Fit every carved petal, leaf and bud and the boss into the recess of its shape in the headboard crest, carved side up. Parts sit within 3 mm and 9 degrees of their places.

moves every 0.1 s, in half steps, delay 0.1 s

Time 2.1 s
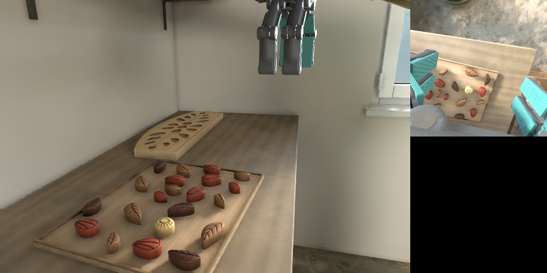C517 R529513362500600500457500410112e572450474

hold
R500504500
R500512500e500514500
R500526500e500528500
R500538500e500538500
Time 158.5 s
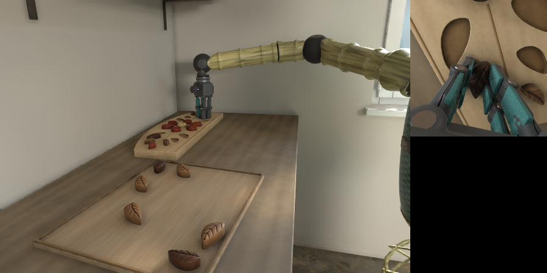C517 R497583603500600500441500581028e615511582

hold
R500490500
R500472500
R496454479
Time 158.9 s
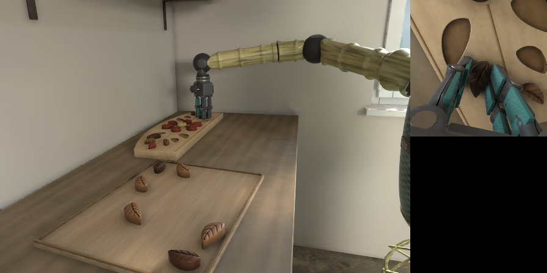C517 R497581603500600500441500581031e615510582

R489446442500498500500
R480456406500494500506
R473476382500492500500e482484490
R472492369500488500500e472492488
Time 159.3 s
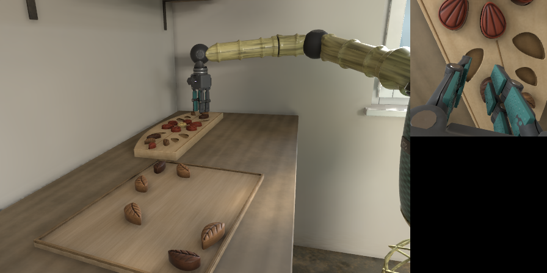C517 R494572588500600500439500579036e614506581

R471498365499484499500
R470498363499482499500
R470498363500482500500
R471498365500482500500
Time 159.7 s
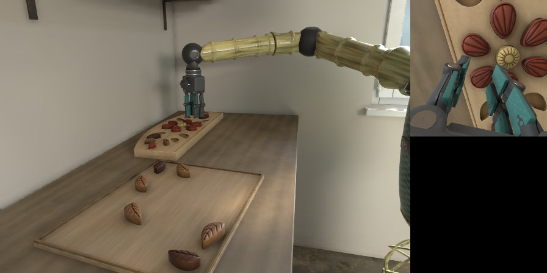C517 R487571559500600501430500571037e607503577

R471500365497480500500
R471500365497480500500e439494464
R471500365500482500500e437494460
R471500365500482500500
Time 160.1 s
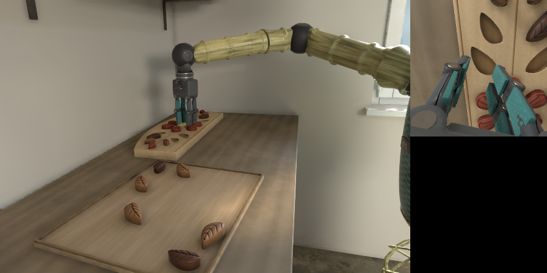C517 R480571529500600500420500560037e594500570

R471500365499480501500
R469498366499482501500
R469498366500482500500
R471500365499482499500
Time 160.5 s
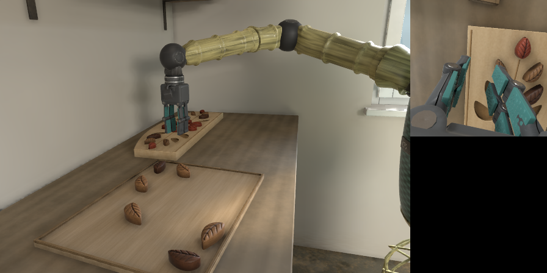C517 R473571499500600501412499548037e579497559

R471502365497482500500e431502433
R472510375499482501500e435510435
R475522386500484500500
R480528409500490500500
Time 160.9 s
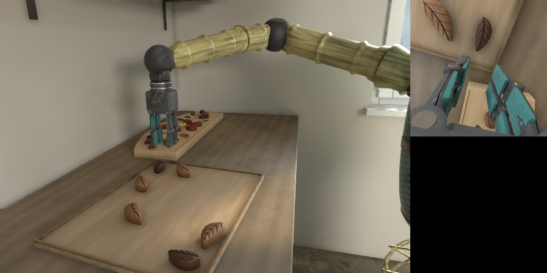C517 R467573470500600500407500536037e564497543

R486526439499494501500
R494518470
R499508490499498501500
hold
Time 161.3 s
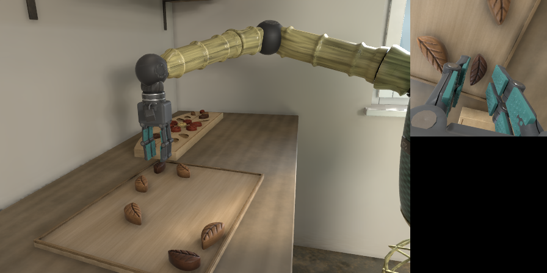C517 R464578459500600500405500532037e556499534

hold
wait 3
R501500501
hold
hold
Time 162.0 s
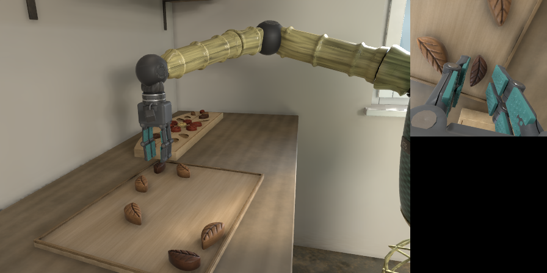C517 R464578459500600500405500531037e556499534

R500500500
hold
R500502500
R499510499
R499520496
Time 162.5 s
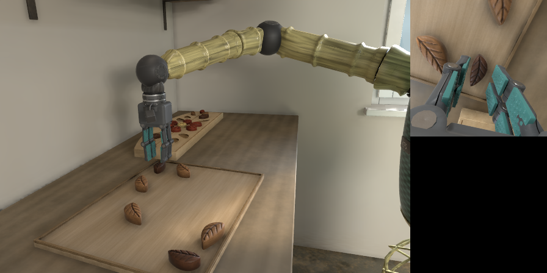C517 R464578459500600500405500531037e556499534

R499526496
R499526499
R500520500
R500512500501498501481
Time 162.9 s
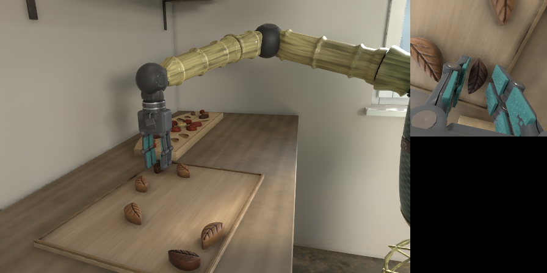C517 R464584458500600500405500531037e555502534

hold
R501500499500500500500
hold
hold
R500496500
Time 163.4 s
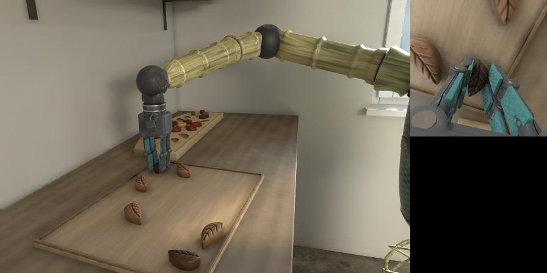C517 R464585458500600500405500531025e555502534

R500490500500500500490
R500480500
R500472500
R500466503
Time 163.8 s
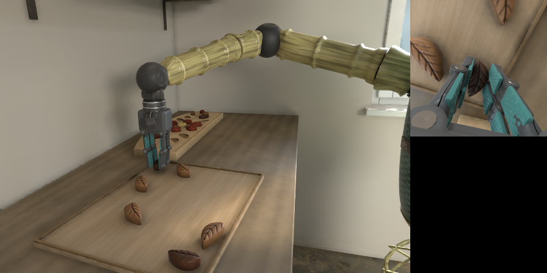C517 R464582458500600500405500531025e555501534

R503462509500504500500
R504464524500514500500
R505470540500524500500
R506478552500540500500
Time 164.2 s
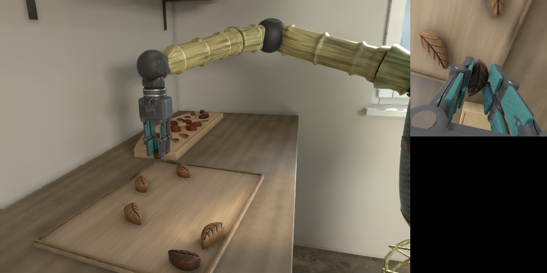C517 R465574462500600500407500538025e557497535

R506486558500554500500
R506490561500562500500
R506494561501568499500
R507498562501572499500
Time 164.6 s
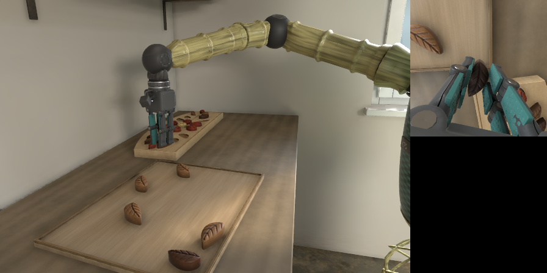C517 R466571475499600500431500573025e564494541

R507498562500572500500e528496529
R507498562500572500500
R505500564500572500500
R504500560500570500500
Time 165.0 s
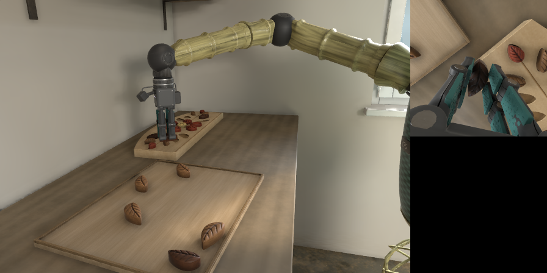C517 R467571490500600500481500598025e570492547

R506500561500572500500
R506500561500572500500
R507502562500572500500
R507504557501570499500
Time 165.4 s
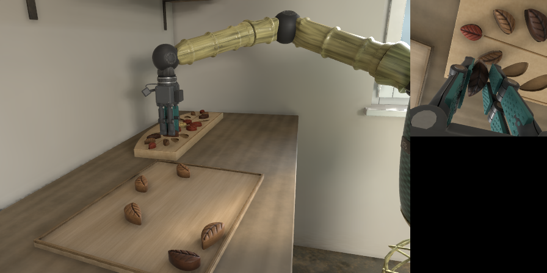C517 R469572504500600500536500593025e575490552

R506504552501570499500
R504508548500572500500
R503510541500568500500
R503510533500558500500e511500509
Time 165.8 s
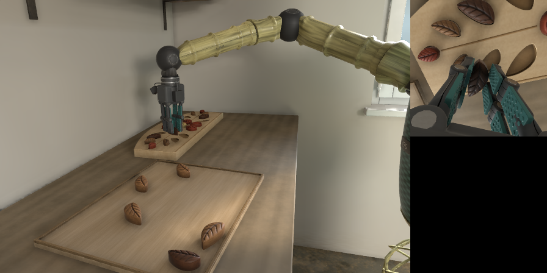C517 R470573515500600500579500561025e580488555

R504508524500548500500e507502507
R502506517501534499500e507500504
R500504511501518501500
R500502506501508501500
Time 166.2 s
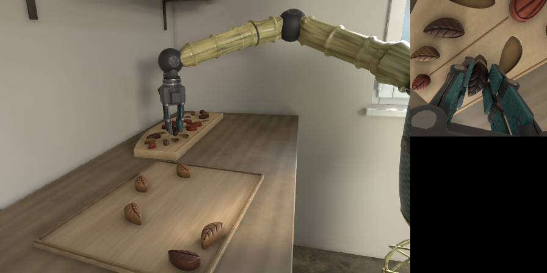C517 R470575520500600500594500533025e581488557

hold
hold
R500500497
hold
hold
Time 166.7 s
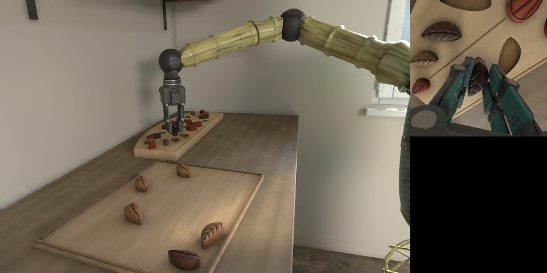C517 R470576521500600500595500531025e582488557

R500510497
R500520494499500499500
R502524496
R501522499
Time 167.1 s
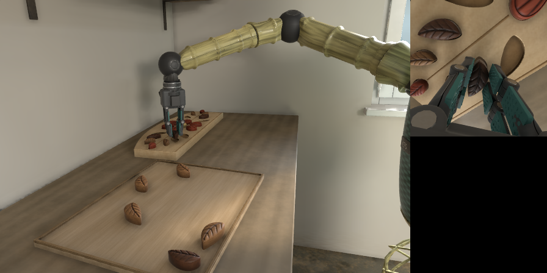C517 R470579520500600500595500531025e581489557

R500514500
R499508501
R499504499
R500502494
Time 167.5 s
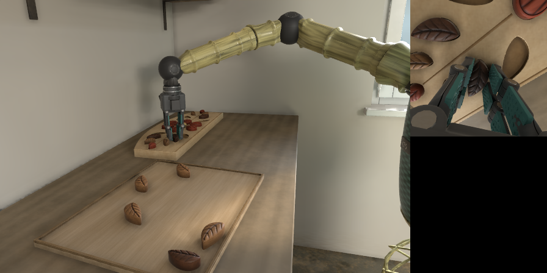C517 R470582520500600500595500531025e580491557

R502500496
R504500499
R503504500
R500506500500500500500
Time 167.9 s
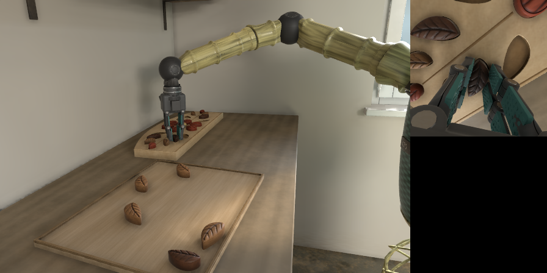C517 R471582520500600500595500531025e580491557

hold
R500504500
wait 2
R500504500501500499510
R500504500501500499506
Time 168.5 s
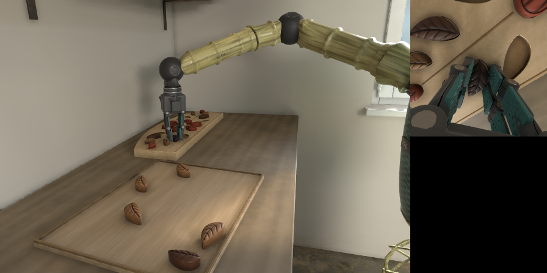C517 R471582520500600500595500531025e580491557

R500504500500500500500
hold
R501492499
R500476500
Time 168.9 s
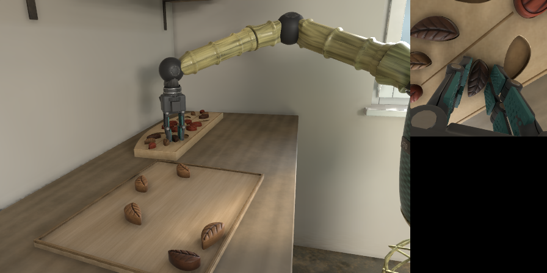C517 R471582520500600500595500531031e580491557

R502460482
R507448452500498500500
R509454420500494500506
R513472391500492500500
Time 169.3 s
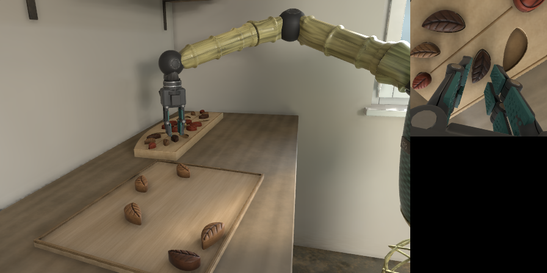C517 R471575516500600500595500531031e581487555

R514490376501488499500
R515498373501482499500
R516500372500478500500
R517500373499478501500e461494457
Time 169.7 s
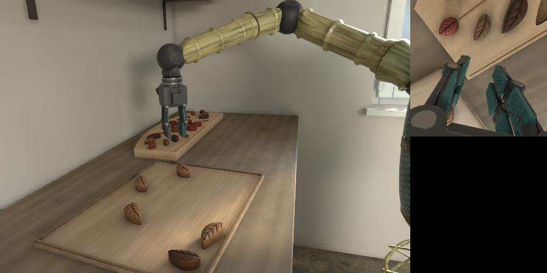C517 R474571490500600501591500540037e575481547

R516498372499478499500
R515500373499476499500
R515500373500476500500
R517500373500476500500
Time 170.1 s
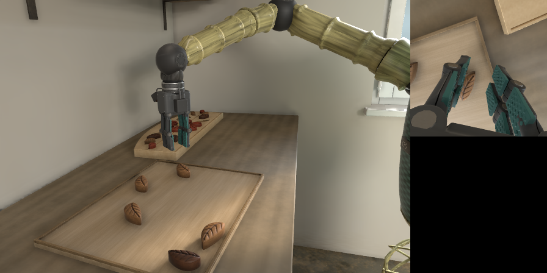C517 R477571461500600500583500556037e566479535

R516500372497476500500
R515500373497478500500
R515500373500476500500
R516500374500476500500e458508424
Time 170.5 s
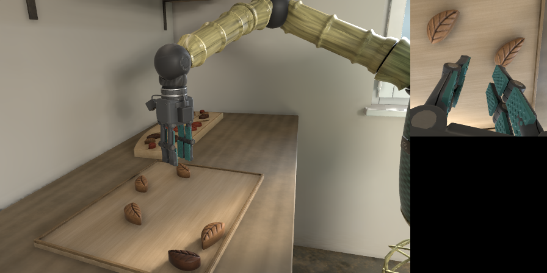C517 R481571433500600500571500570037e556477519

R516500372497478500500
R514502376497478500500
R515500373500476500500
R516500372500476500500
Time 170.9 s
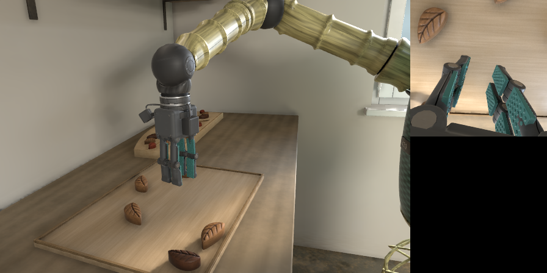C517 R484571405500600500558500582037e547478501

R516502374499476501500
R516504374499478501500
R514510382499480501500
R514522393499484501500
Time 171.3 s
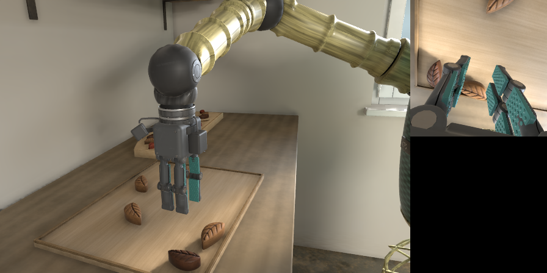C517 R487572376500600500542500591037e541481479

R511528418499488501500
R506526448
R502518473499496501500
hold
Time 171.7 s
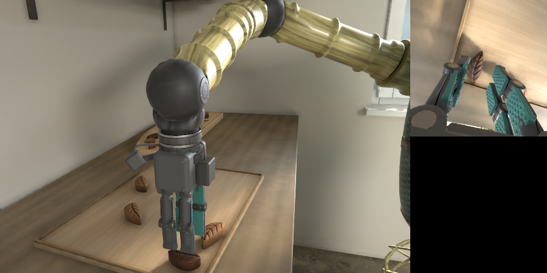C517 R490577358500600500533500594037e537485463

hold
hold
R500500500
R500506500
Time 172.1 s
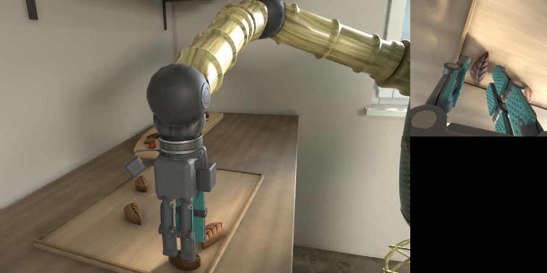C517 R490578356499600500532500595037e537486462

R501516499
R503526500
R503528500
R500522500
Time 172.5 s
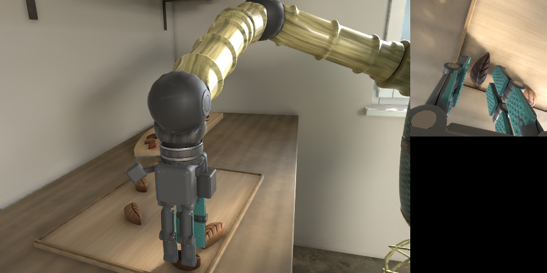C517 R490581356499600500532500595037e537488462

R500516500
R500508500500500500481
R500502500
R500500500
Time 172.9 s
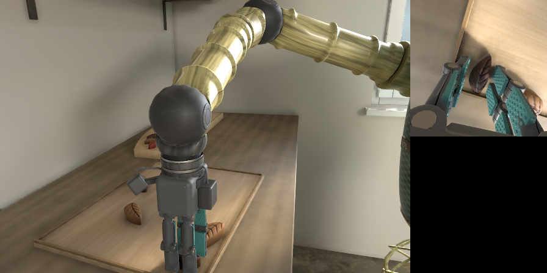C517 R490585356500600500532500595034e536490461

hold
R500492500
R500474500
R500454514500502500490
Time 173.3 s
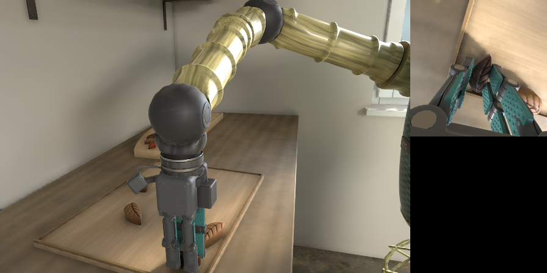C517 R490584356500600500532500595025e536489461

R498440538
R497444572
R497466605500504497500
R494486624500506497500
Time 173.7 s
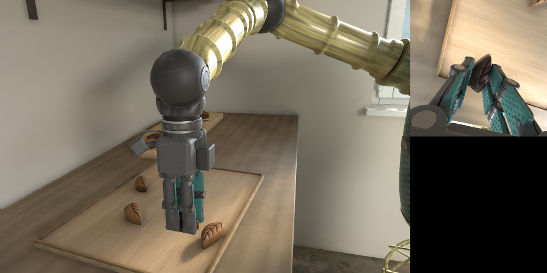C517 R490572368499600500533501594025e539482470

R491496630501508499500
R494498630501510499500
R495500629501512499500
R494500630501514499500e537500606
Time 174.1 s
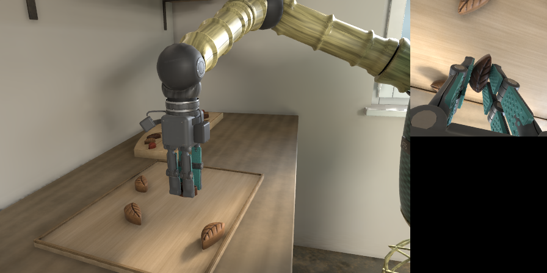C517 R488571397500600500540501592025e544479494

R494500630501516499500
R492502631501516499500
R494500630500516500500
R494500630500516500500
